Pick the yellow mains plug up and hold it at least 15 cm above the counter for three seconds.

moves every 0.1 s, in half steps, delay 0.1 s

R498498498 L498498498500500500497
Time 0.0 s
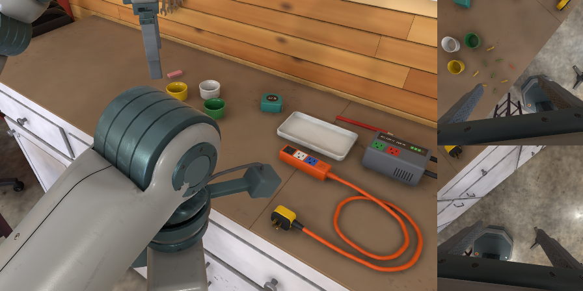C542 R488608297500600500515500401128e431579246 L462591424500600500515500401128e388564412

L505504490498504498500
L520510476495508492493
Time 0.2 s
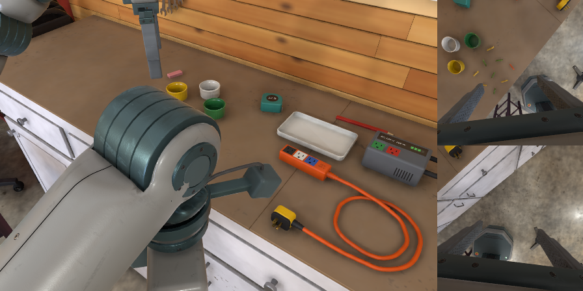C542 R488608297500600500515500401128e431579246 L462591424500600500514500401125e388564412

L543522457491516487500e517524519
L564534439487522481492e524540530
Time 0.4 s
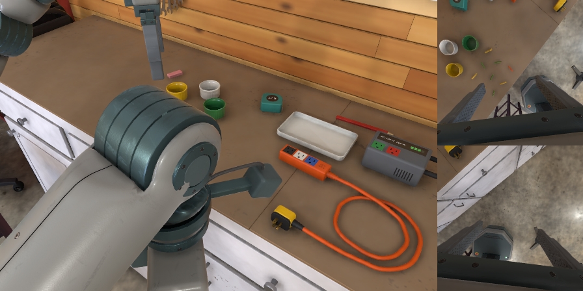C542 R488608297500600500515500401128e431579246 L465593421503600498511497401118e388565413

L581544426484528475500e529548536
L588552418482530471493e526544532
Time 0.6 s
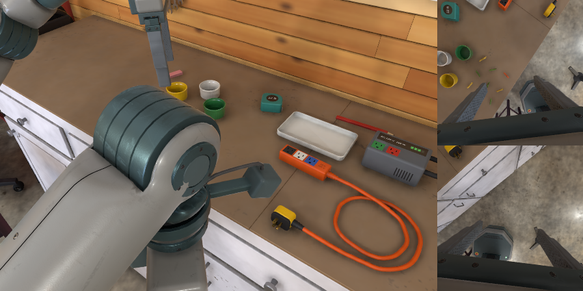C542 R488608297500600500515500401128e431579246 L472597415509599493503493400110e390569417

L592554413482532469500e522540527
L590558413482532467492e520540527
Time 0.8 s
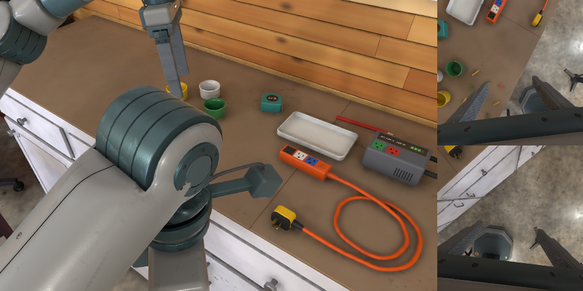C542 R488608297500600500515500401128e431579246 L480601408516598487492488401103e392572419

L590560413483532465500e522542529
L590564415485532463492e522546529
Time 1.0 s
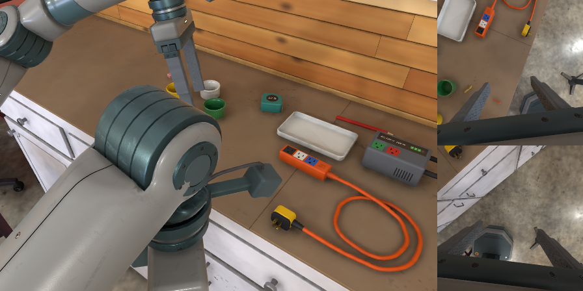C542 R488608297500600500515500401128e431579246 L488607401524595480482484403095e393575421

L590566417487530463500e526550528
L589568420487530463493e528556526
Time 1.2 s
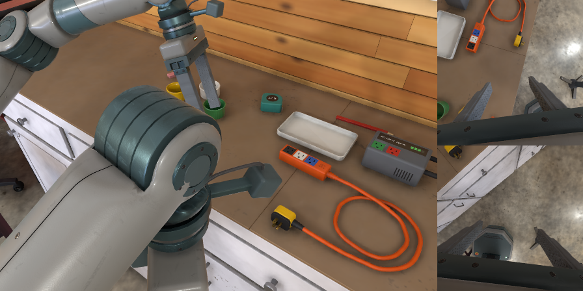C542 R488608297500600500515500401128e431579246 L496612394531591474471483406087e395579424

L587570420489530461500e532560524
L587572422489530459497e534564522
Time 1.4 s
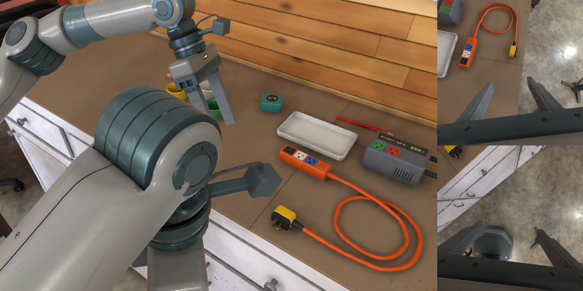C542 R488608297500600500515500401128e431579246 L503618387538587468461484409080e397583426

L585574422491528459500e535570520
L583574424493526458500e539574515
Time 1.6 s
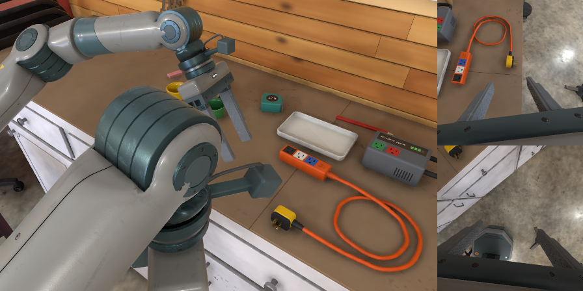C542 R488608297500600500515500401128e431579246 L511625381545581462452486413077e400588428

L577572428495524460500e539574509
L570568437495520462500e537572507
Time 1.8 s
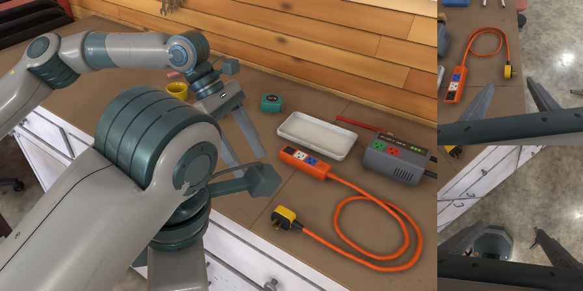C542 R488608297500600500515500401128e431579246 L518631375551575458444491417077e403594429

L556556448496516468500e534564502
L541544461496512474500e526554502
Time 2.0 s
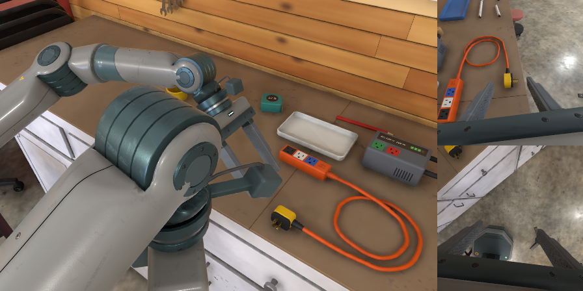C542 R488608297500600500515500401128e431579246 L523637370556569454439496421077e406599429

L524528476499508482500
L511514487
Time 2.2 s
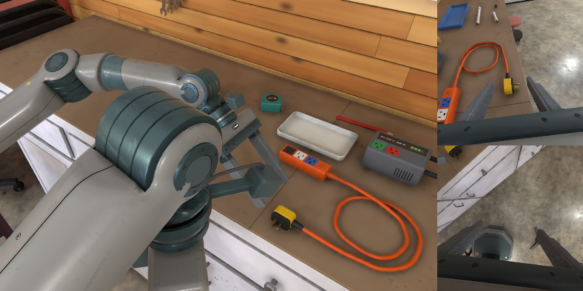C542 R488608297500600500515500401128e431579246 L526640367558565452437499422077e407603429

hold
hold
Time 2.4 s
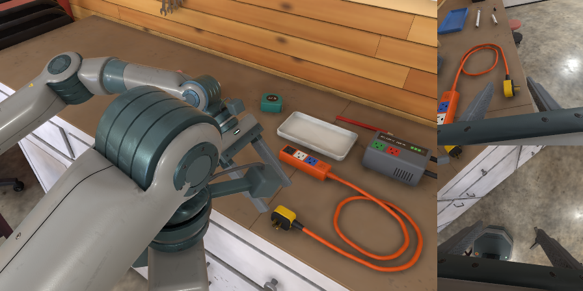C542 R488608297500600500515500401128e431579246 L527641367559565451436500423077e407604430

hold
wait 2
L496496498
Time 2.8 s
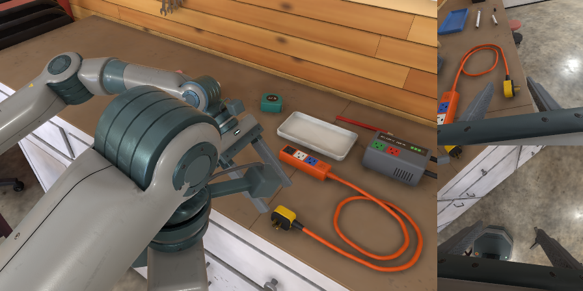C542 R488608297500600500515500401128e431579246 L527641367559564451436500423077e407604430

hold
hold
hold
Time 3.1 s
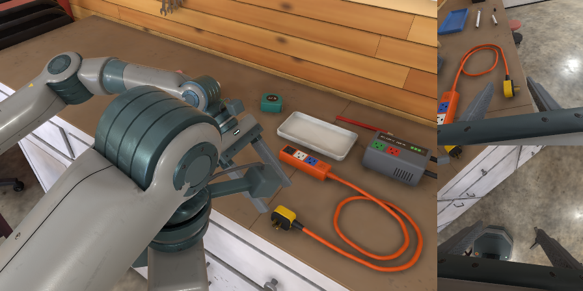C542 R488608297500600500515500401128e431579246 L527641367559564452436500423077e407603430

L500498498
L516502493
L531510484
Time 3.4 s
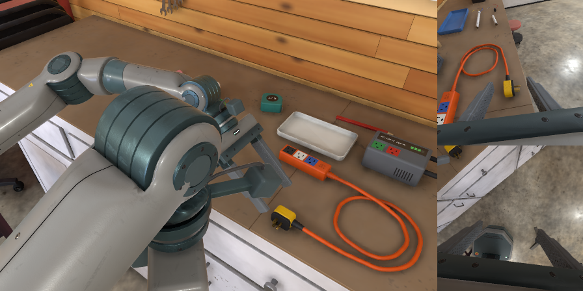C542 R488608297500600500515500401128e431579246 L527641367559564452436500423077e408604429

L541524479500502500500
L538536477
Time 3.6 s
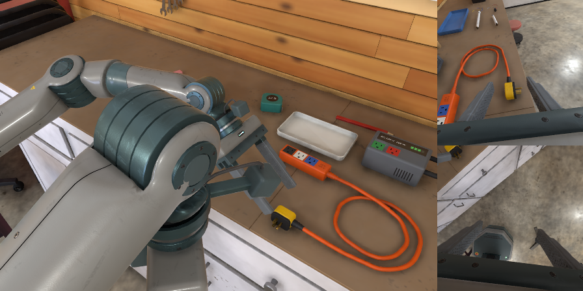C542 R488608297500600500515500401128e431579246 L531642365559565451436500423077e411606426

L529546480
L521550480
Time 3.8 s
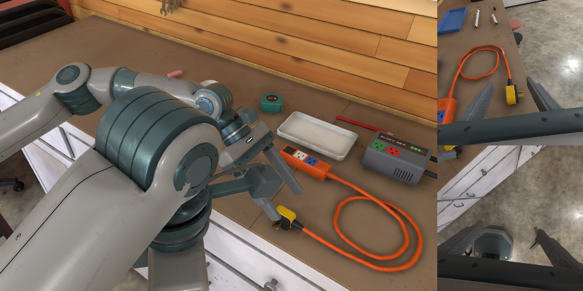C542 R488608297500600500515500401128e431579246 L534646363558565451436500423077e414609423

L517548483e519530481
L515542485e519526481
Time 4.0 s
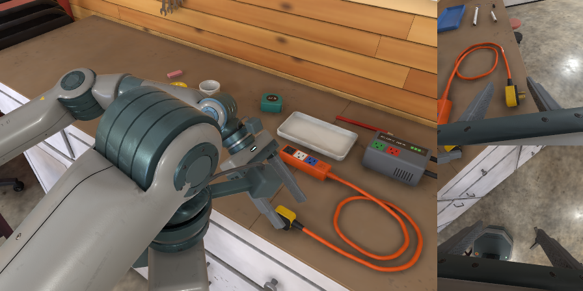C542 R488608297500600500515500401128e431579246 L536651362558565451436500423077e415611422

L509532489
L506520494
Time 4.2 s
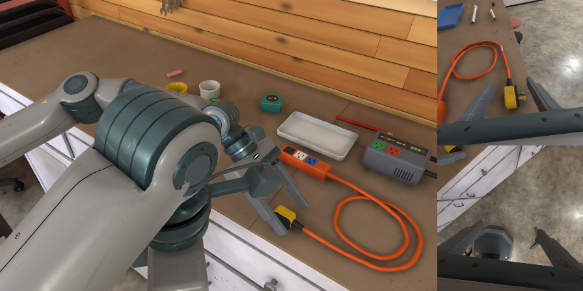C542 R488608297500600500515500401128e431579246 L537654361558565451436500423077e416613421

hold
hold
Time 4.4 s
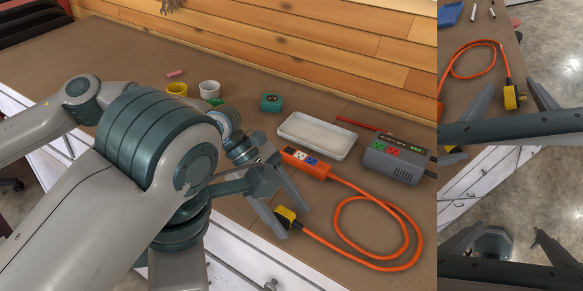C542 R488608297500600500515500401128e431579246 L538655360559565451436500423077e417613420

L498498498
L498498498500500500460
L498498498500500500460
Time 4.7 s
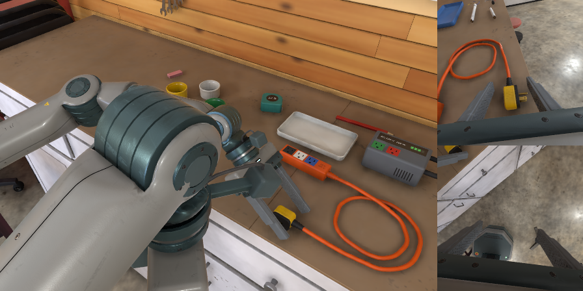C542 R488608297500600500515500401128e431579246 L538655360559564451436500423077e417614420

L498498498500500500460
L496498498500500500463
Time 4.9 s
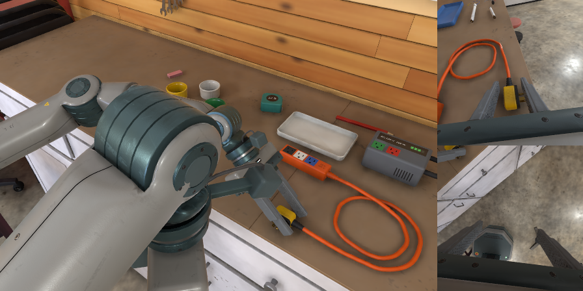C542 R488608297500600500515500401128e431579246 L538655360559564451436500423029e417614420

hold
hold
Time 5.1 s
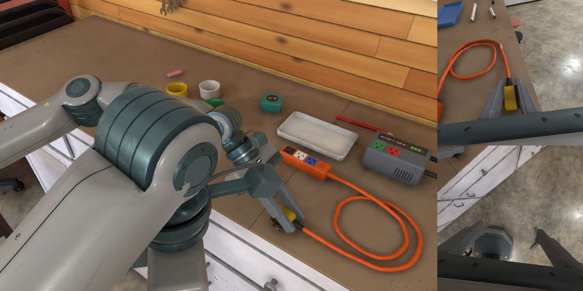C542 R488608297500600500515500401128e431579246 L538655360559565451436500423029e417613420

hold
L498498500
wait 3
L498480498
L498460498
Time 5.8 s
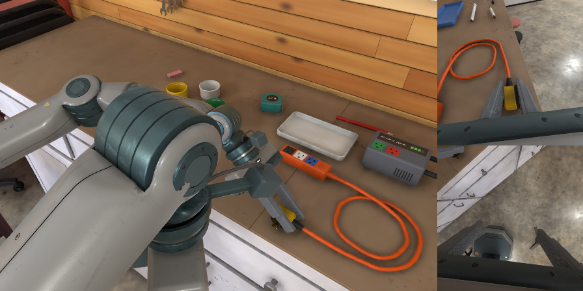C542 R488608297500600500515500401128e431579246 L538655360559565451436500423029e417614420

L496424498
L496396498e498462472
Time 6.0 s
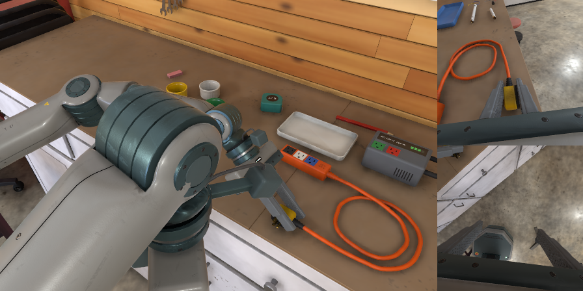C542 R488608297500600500515500401128e431579246 L538652360558565451436500423029e417612419

L496372498e501450460
L496362498e504446448
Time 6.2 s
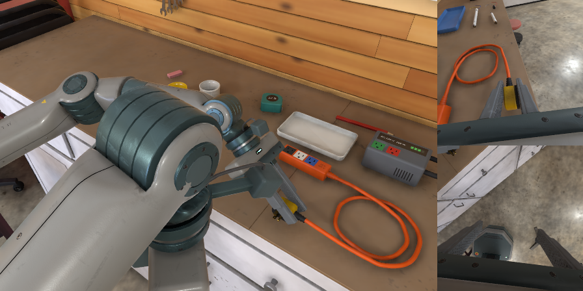C542 R488608297500600500515500401128e431579246 L538643360558565451436500423029e416607417

L496360500500500498500e506450443
L496368498e509454435
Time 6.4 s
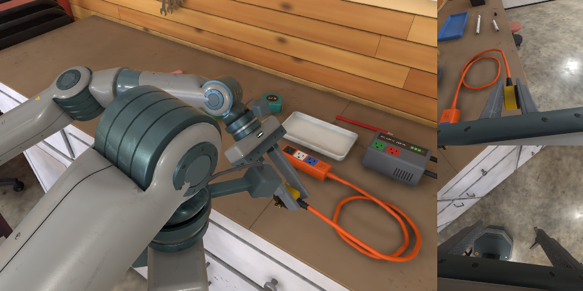C542 R488608297500600500515500401128e431579246 L538631360558565451436500423029e416602413

L496386498e512464437
L496412498e512474441
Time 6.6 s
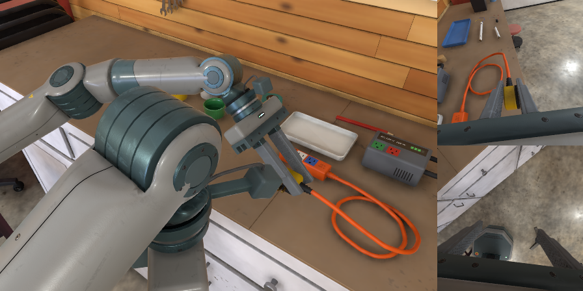C542 R488608297500600500515500401128e431579246 L537621361558565451436500424029e417598408

L496446498e511488459
L498474498e508498475
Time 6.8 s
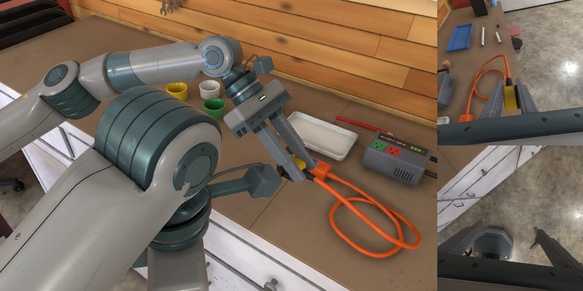C542 R488608297500600500515500401128e431579246 L537613360558565451436500423029e417596404

L498490500
hold
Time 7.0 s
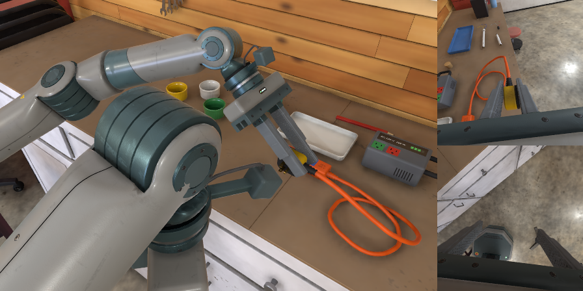C542 R488608297500600500515500401128e431579246 L537612360558565451436500423029e417596403

hold
hold
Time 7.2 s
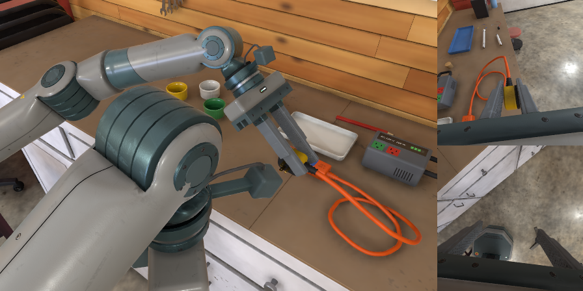C542 R488608297500600500515500401128e431579246 L538612360559564451436500423029e417596403

hold
hold
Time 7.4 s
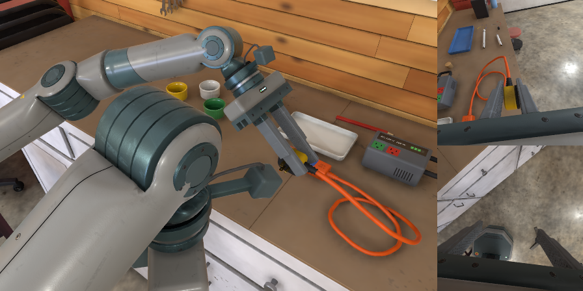C542 R488608297500600500515500401128e431579246 L538612360559564451436500423029e417596403

hold
hold
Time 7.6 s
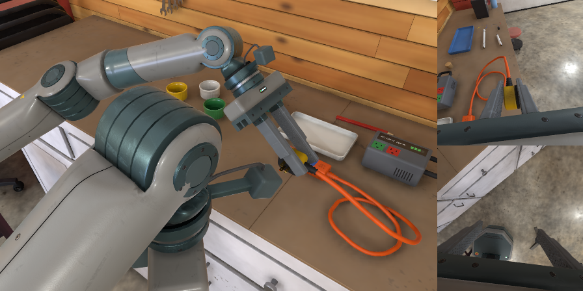C542 R488608297500600500515500401128e431579246 L538612360559564451436500423029e417596403

hold
hold
